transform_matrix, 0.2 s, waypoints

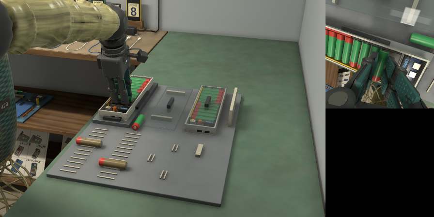R 512 110 65, 0 26 -97, 0 -97 -26, 18. Camera 879 -876 541, -22 87 -44, 97 25 1
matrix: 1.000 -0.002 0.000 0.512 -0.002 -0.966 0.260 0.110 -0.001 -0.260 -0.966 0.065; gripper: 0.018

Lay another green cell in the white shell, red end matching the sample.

matrix: 1.000 -0.002 0.001 0.512 -0.002 -0.966 0.260 0.110 0.000 -0.260 -0.966 0.059; gripper: 0.012
